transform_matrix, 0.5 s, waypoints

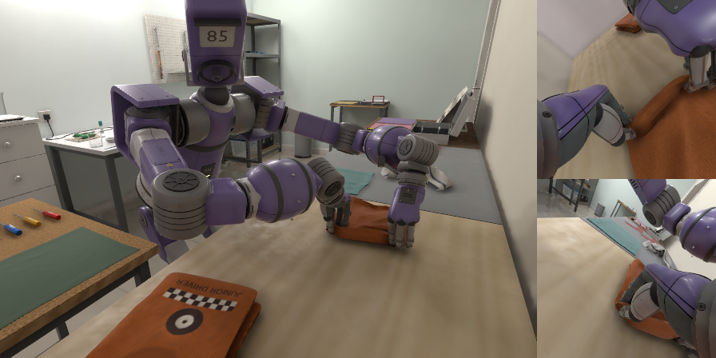R 435 102 21, -2 13 -99, -21 97 13, 4, tips 13 35 125, 21 53 126, 5 55 126, -13 50 122. L 587 139 19, -2 12 -99, -21 97 12, 3, tips 16 -31 124, 21 -49 125, 5 -49 126, -13 -47 122. Base. Camera 796 -537 418, -64 69 -34, 74 67 -2
right matrix: -0.978 -0.209 -0.024 0.435 -0.210 0.969 0.129 0.102 -0.004 0.131 -0.991 0.021; gripper: 0.004; thumb: 0.013 0.035 0.125; index: 0.021 0.053 0.126; middle: 0.005 0.055 0.126; ring: -0.013 0.050 0.122
left matrix: -0.977 -0.213 -0.021 0.587 -0.214 0.969 0.120 0.139 -0.006 0.122 -0.993 0.019; gripper: 0.003; thumb: 0.016 -0.031 0.124; index: 0.021 -0.049 0.125; middle: 0.005 -0.049 0.126; ring: -0.013 -0.047 0.122
base: 0.000 0.000 0.000

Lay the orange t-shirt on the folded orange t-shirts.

right matrix: -0.977 -0.212 -0.023 0.431 -0.213 0.970 0.114 0.105 -0.002 0.116 -0.993 0.051; gripper: 0.000; thumb: 0.020 0.075 0.105; index: 0.019 0.029 0.114; middle: 0.005 0.042 0.120; ring: -0.012 0.044 0.119
left matrix: -0.977 -0.212 -0.030 0.588 -0.214 0.968 0.128 0.146 0.002 0.131 -0.991 0.049; gripper: 0.000; thumb: 0.020 -0.071 0.106; index: 0.018 -0.025 0.113; middle: 0.005 -0.036 0.119
base: -0.001 0.000 0.000
